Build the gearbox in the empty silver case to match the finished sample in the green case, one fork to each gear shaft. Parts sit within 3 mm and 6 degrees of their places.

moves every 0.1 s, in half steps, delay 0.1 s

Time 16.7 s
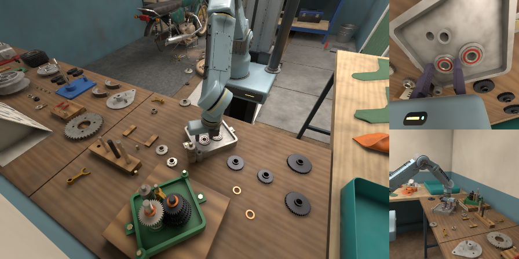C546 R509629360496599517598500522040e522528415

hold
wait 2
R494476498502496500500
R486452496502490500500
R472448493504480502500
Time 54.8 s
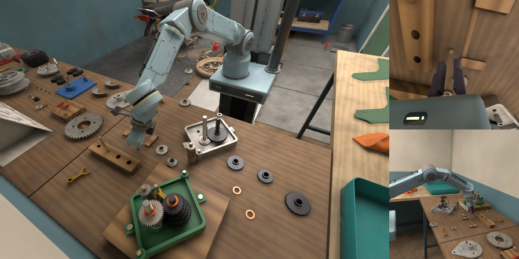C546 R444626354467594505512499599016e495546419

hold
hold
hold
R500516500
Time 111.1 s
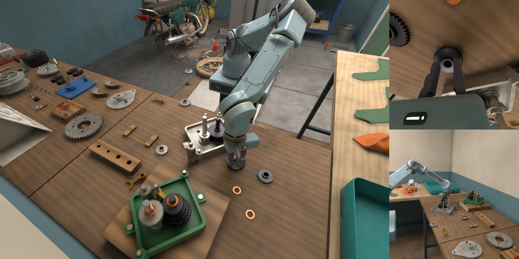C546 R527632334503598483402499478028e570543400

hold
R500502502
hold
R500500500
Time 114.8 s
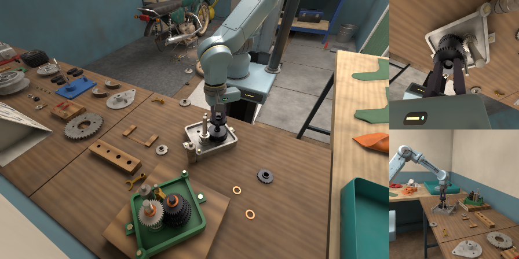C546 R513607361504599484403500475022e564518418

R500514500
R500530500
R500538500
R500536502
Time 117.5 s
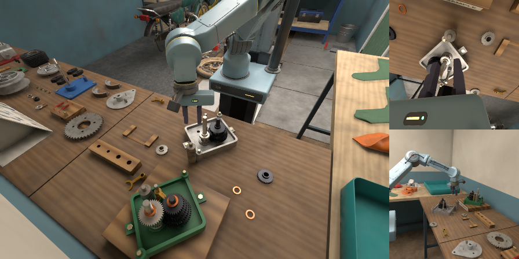C546 R491598348501597476400503506028e552526410

R410538447488536500500
R412538449488534500500
R412538449490536500500
R412542451490536502500
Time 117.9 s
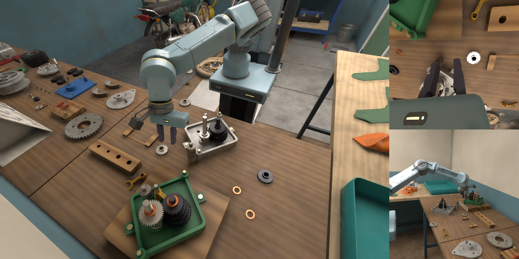C546 R472605337494595469405505532028e539541400

R414550451490534502500
R427564458490528502500
R439578466492524502500
R465572479494514502500
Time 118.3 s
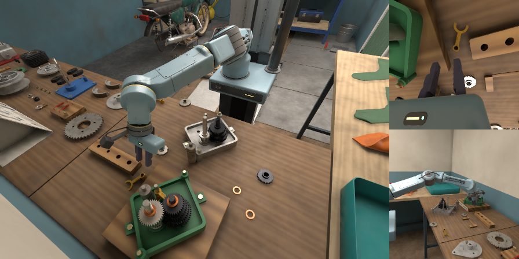C546 R453618326484593466417507556028e524560396

R486558492496506502500
R498530498
R500512500
hold
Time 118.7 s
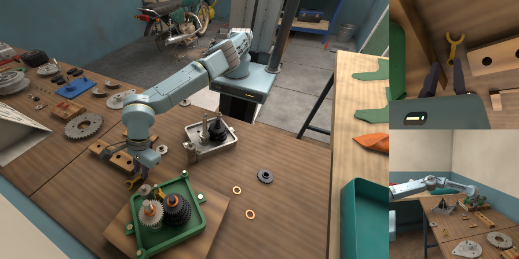C546 R450628324482592465420507560028e520570395

hold
R500500500500500500495
hold
hold
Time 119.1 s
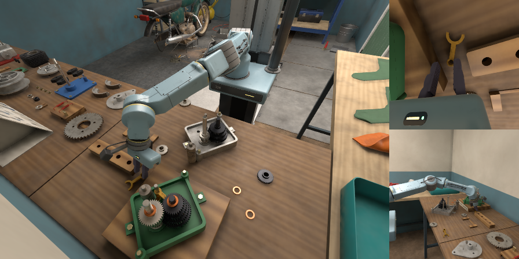C546 R450628324482592465420507560025e520569395

hold
R500502500
R500514498
R500526498
R498522500
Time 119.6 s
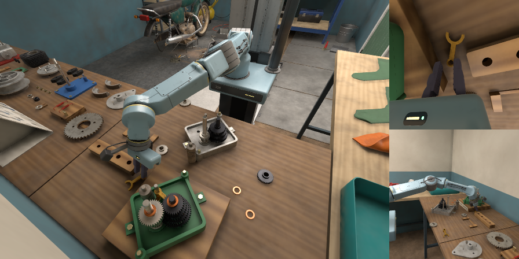C546 R450629324482592465420507560023e520570394

R498512500
hold
hold
hold
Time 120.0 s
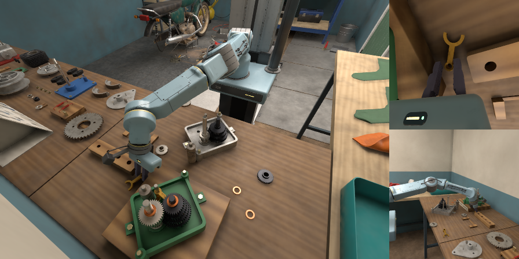C546 R449633324482592465420507560023e520572394

R500500502500500500477
hold
hold
hold
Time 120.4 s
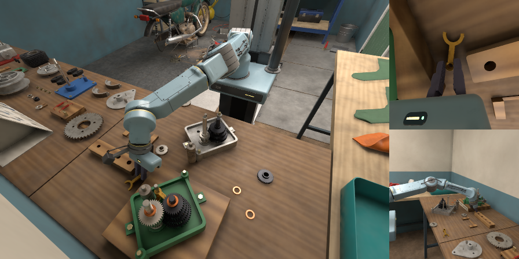C546 R449633324482592465420507560017e520572394

hold
hold
R502474502500498500500
R508444506500496500500
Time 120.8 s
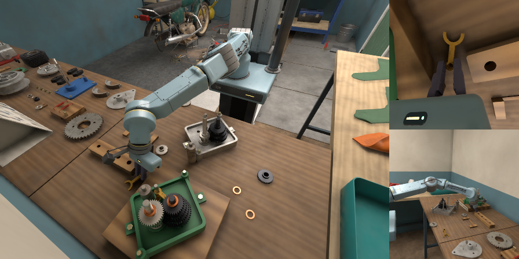C546 R449632324482592465420507560016e520572394

R525424521498488502500e540434505
R545424537498480504500
R560432548496474506500
R566444558494470506500
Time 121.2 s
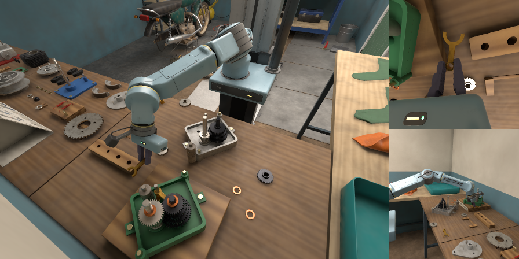C546 R455618328484591462415507552016e528558395

R572456562494466504500
R578460564494464504500
R578462566494464504500
R578460566494464504500
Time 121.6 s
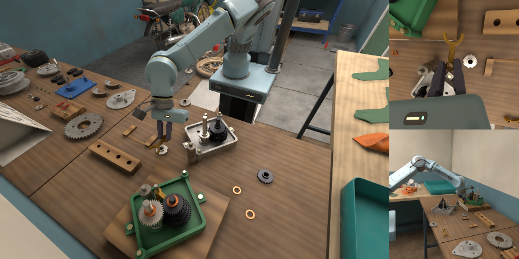C546 R470608341490588454405504529016e541534405

R576460566492464504500
R578460566492464504500
R578462568492464502500e521428579
R578470568492464502500
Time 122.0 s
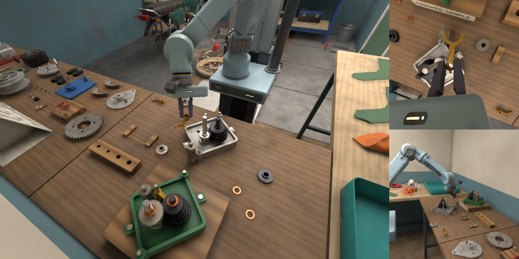C546 R489598358502585447400501499016e547515421

R568498558494468502500
R556526548494474500500
R535546529496484500500
R510548510
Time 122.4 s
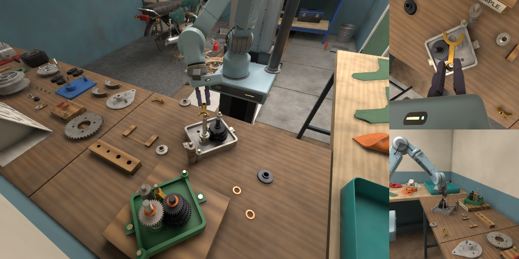C546 R503599369513582444403500477016e548505434

R502534500
R498512500
hold
R500500500
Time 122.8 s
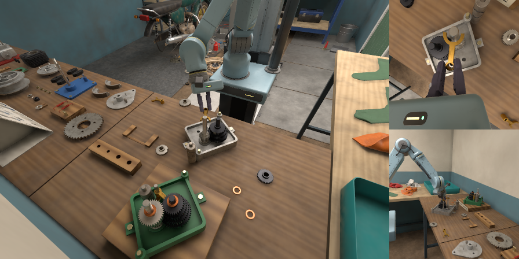C546 R504605370513582444403499476016e546507431

hold
R500500500500504500500
R500502498500508500500
R502504498500506500500
R500504500
